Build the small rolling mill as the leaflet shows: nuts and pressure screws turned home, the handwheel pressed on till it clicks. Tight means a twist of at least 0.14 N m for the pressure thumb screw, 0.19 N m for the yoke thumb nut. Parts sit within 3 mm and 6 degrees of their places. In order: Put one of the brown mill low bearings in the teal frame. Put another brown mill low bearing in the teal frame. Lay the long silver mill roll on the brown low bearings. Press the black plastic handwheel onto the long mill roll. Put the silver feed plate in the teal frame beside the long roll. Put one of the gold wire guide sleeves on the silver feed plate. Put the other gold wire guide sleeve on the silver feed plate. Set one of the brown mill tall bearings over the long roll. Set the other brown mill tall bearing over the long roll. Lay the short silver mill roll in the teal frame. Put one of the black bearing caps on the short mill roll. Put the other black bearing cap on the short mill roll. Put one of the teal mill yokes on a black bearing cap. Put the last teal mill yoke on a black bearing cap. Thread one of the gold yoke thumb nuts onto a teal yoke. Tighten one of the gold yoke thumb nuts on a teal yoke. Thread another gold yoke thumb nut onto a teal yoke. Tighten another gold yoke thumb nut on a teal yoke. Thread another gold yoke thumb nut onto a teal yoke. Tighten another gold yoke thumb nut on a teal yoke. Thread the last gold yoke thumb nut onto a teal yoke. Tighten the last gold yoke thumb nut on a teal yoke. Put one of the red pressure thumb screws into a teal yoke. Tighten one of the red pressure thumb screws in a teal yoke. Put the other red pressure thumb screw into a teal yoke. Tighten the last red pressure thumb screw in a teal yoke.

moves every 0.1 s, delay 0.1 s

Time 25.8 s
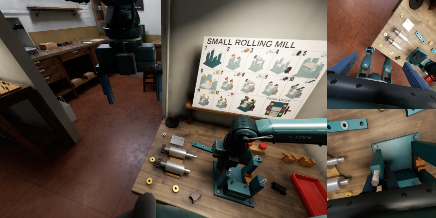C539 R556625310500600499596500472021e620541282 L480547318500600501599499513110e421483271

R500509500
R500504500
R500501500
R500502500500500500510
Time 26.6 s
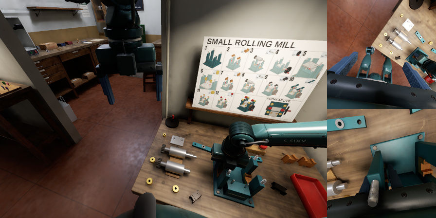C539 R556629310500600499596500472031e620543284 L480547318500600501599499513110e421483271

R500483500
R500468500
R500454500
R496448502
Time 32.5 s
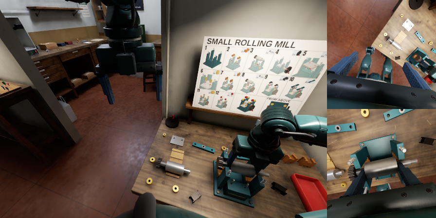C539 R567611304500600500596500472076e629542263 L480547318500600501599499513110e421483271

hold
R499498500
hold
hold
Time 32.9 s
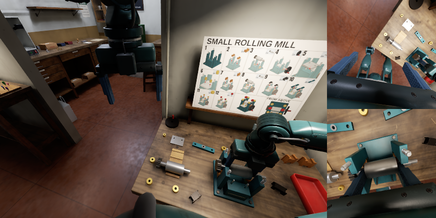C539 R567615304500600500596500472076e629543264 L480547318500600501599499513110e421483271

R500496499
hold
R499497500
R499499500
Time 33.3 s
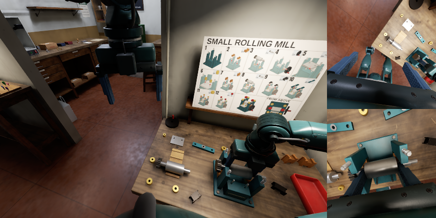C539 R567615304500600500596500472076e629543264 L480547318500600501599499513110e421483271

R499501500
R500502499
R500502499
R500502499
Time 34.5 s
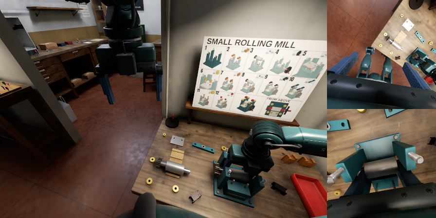C539 R567621304500600500596500472076e628544266 L480547318500600501599499513110e421483271

R500502500
R500500500
hold
hold
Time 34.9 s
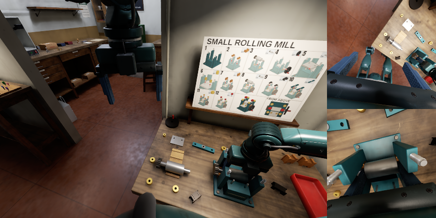C539 R567623304500600500596500472076e628544266 L480547318500600501599499513110e421483271

R500497500
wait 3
R500500500500500500510
R500500500500500500508
hold
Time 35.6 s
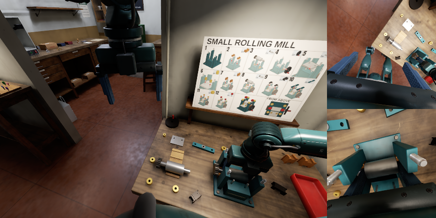C539 R567623304499600500596500472081e628544266 L480547318500600501599499513110e421483271

hold
R500497500
R499486499
R499472499
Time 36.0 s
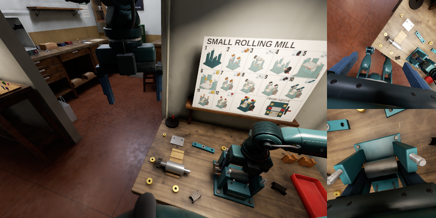C539 R567622304499600500596500472084e628544266 L480547318500600501599499513110e421483271

R497456501499497500500
R492453507498490500520
R478467521494474500500
R467485532491461500500e472481561
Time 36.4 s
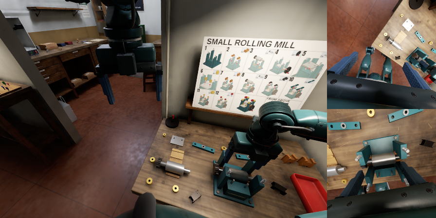C539 R565605306500600498598500482094e629542265 L480547318500600501599499513110e421483271

R464497535489454499500e461482567
R469502531490452498500e459488557
R473503528490452496500e457493550
R475503528491452494500e452495546
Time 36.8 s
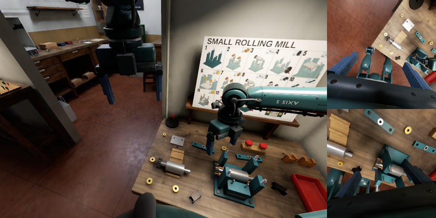C539 R551604319508599485588500547104e614535290 L480547318500600501599499513110e421483271

R476503528493452493500e452497539
R477504528495452492500e452496532
R478503529496452491500
R477502531498452490500
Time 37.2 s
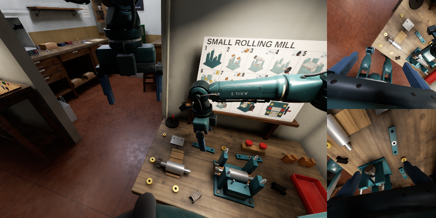C539 R541605331530595488537500593104e594533307 L480547318500600501599500513110e421483271

R476503532499452490500
R474504534501453490500
R471504537503452490500
R468506541505452491500
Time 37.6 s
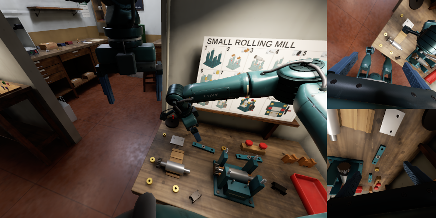C539 R531607345543589514469500595104e576533315 L480546318500600501599499513110e421483271

R466510546506455492500
R465515549506462494500
R468522550504477497500
R474527548502491500500
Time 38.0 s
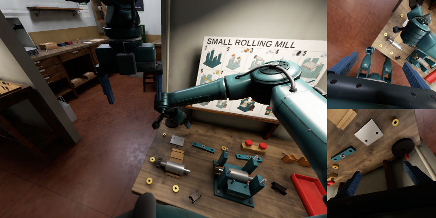C539 R516612364535582544421501561104e563534317 L480546318500600501599499513110e421483271

R482529543501498501500
R489526534
R495520524
R498514515
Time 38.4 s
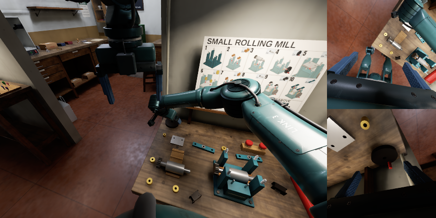C539 R509623380534582546419501558104e549546318 L480547318500600501599499513110e421483271

R500507507
hold
R501500501
hold
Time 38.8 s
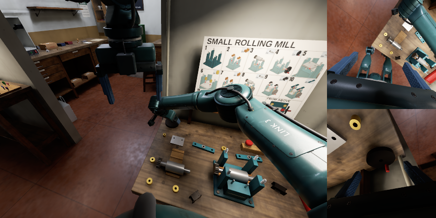C539 R508625383533582546419500558104e545549317 L480547318500600501599499513110e421483271

hold
R503512503500494500500
R506522507500488500500
R507526508500490500500
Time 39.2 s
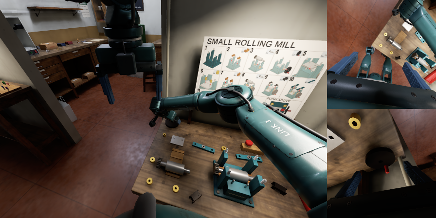C539 R509629384531582548415500553104e546550318 L480546318500600501599499513110e421483271

R505521508
R502516506
R502510504
R502506502
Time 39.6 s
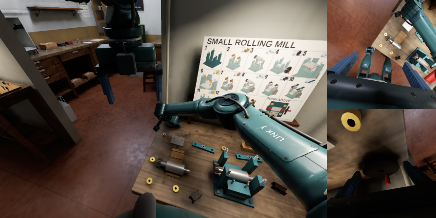C539 R511637387527582550412500548104e547556317 L480547318500600501599499513110e421483271

R501503501
hold
hold
R500500500500500500460
R500500500500500500460
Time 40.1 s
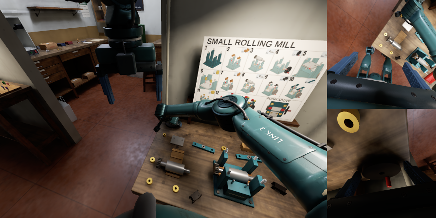C539 R511638388527582550412500548104e546557317 L480546318500600501599499513110e421483271

R500500500500500500460
R500500500500500500460
R500500500500500500460
R500500500500500500490
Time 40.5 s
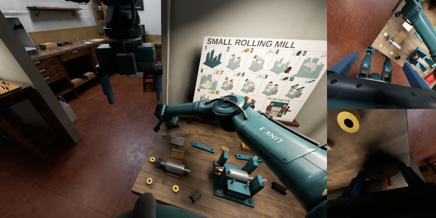C539 R511638388527582550412500548084e546557317 L480547318500600501599499513110e421483271

R500500500500500500490
R500500500500500500490
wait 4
R499488499493500504500
R497477496486500508500
R496472488484500510500
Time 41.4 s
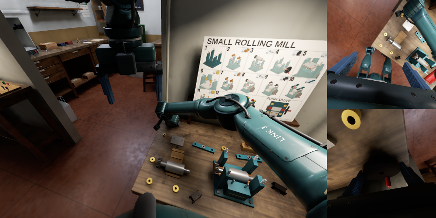C539 R511635387525586545412500548083e547556317 L480547318500600501599499513110e421483271

R493476479485500509500
R492477477490500505500
R493477477
R493477478
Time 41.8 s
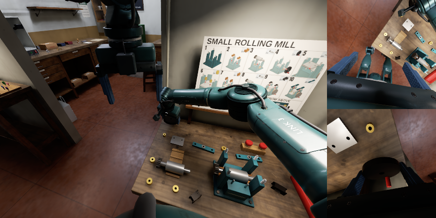C539 R508625379516595529412500548083e554549318 L480547318500600501599499513110e421483271

R494477478
R494477478e510480499
R494478479e506479499
R494477479e505482499
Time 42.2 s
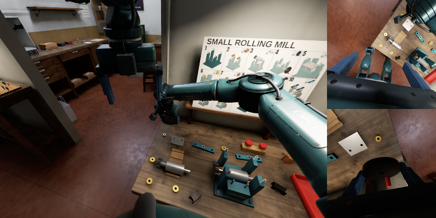C539 R506615370516594529412500548083e559542318 L480547318500600501599499513110e421483271

R493478478
R493477478
R494477480
R496473487
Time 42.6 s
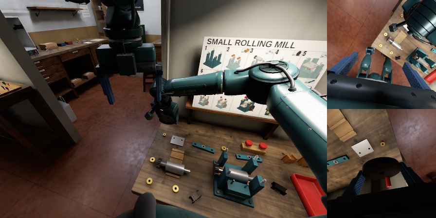C539 R503606361516594529412500548083e561534318 L480547318500600501599499513110e421483271

R498470494
R497472491
R495477485
R496486488
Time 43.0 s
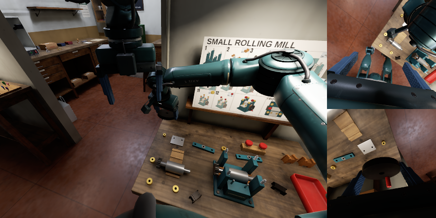C539 R502594356516595529412500548083e562528316 L480547318500600501599499513110e421483271

R499495495
hold
hold
R509495495 L492503493
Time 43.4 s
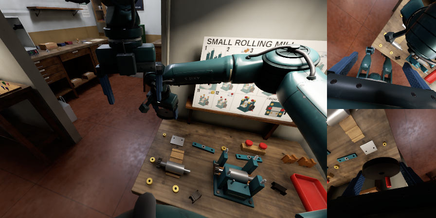C539 R501592354516595529412500548083e563526316 L480547318500600501599499513110e421483271

R520490489 L482508486
R534489481 L472516478
R545492474498501501500 L466525473e466503481
R552496469495506503500 L464532471e461511484
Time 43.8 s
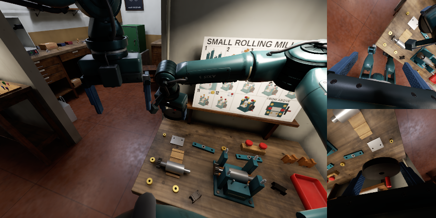C539 R511588348515594529412500548083e572524314 L471552311501600501599499513110e414483267

R553498467491511505500 L466536472e461519490
R551499467488515508500 L474536480
R551499467486518510500 L481535486
R550499467485520512500e555512459 L491527492
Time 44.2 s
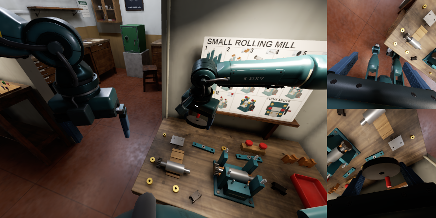C539 R533587335510598514422499562083e596525304 L459567301501600501599499513110e399489262

R549499466485521515500e553515451 L496520496
R548499467485523517500 L499510499
R548499467486524519500 L500503500
R547498469488524520500
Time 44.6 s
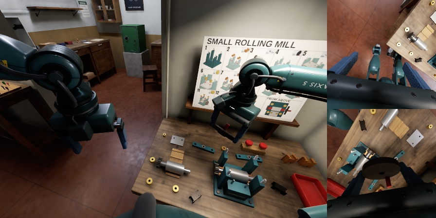C539 R554587321489599493445499584083e618531284 L457574299501600501599499513110e396492263

R547497469490524521500
R547496471492525522500
R547497472494524523500
R547499473496523523500e500530425
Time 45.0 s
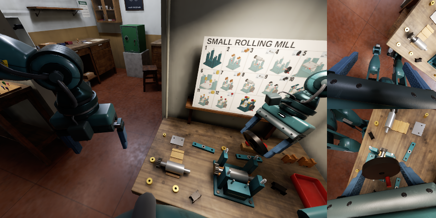C539 R573585309456589491478499598083e632543252 L457574299501600501599499513110e396492263

R546504474498522522500
R541518477499521520500
R535532481500519518500
R524543487502516515500e485519464
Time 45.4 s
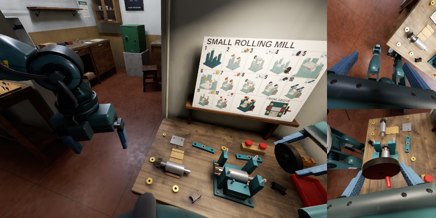C539 R591590299430571507510500599083e629555223 L457574299501600501599499513110e396492263

R516551492503514513500e487520476
R507556496502510508500e492517490
R502557498501505504500e497512501
R498552500e499512507 L500500500499500500500
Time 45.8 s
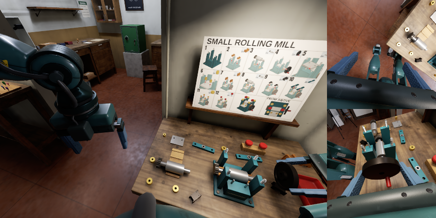C539 R597611296421558522527501596083e625562212 L457574299500600501599499513110e396492263

R495542501
R490524503
R487508504
R490500503
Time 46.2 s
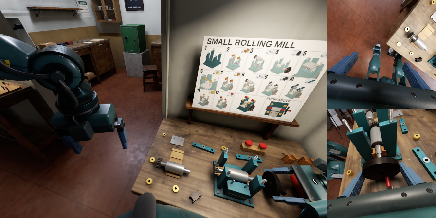C539 R594626296421557523528500596083e624567215 L457574299500600500599500513110e396492264

hold
hold
hold
R500499500500501500500
R499499500
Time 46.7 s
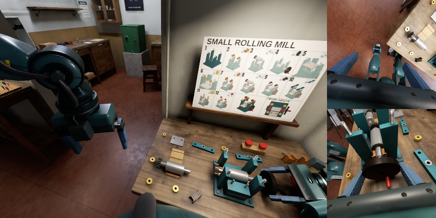C539 R592626297421557523528500596083e625567216 L457574299500600500599500513110e396492264

R497500500
R496500500
R495500501
R494499502
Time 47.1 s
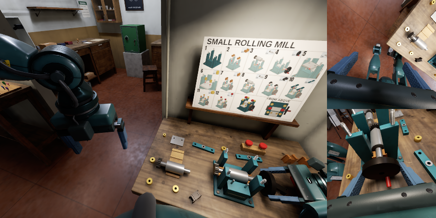C539 R591626297422558523529500596083e625566215 L457574299500600500599500513110e396492264

R494499502
R494500501
R494500501
R494500502
